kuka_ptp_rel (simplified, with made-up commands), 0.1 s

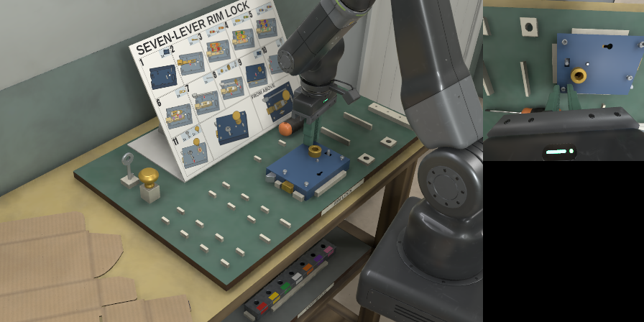R joints 18 38 106 0 35 168, 416 -182 882, 0 0 -100, 9 100 0, 14. Torso joints 480. Base. Camera -36 885 1694, 40 -68 -61, -85 -52 2

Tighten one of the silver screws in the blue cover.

PTP_REL {A1 -0.01, A2 -0.01, A3 0.04, A4 -0.04, A5 -0.06, A6 -11.95}
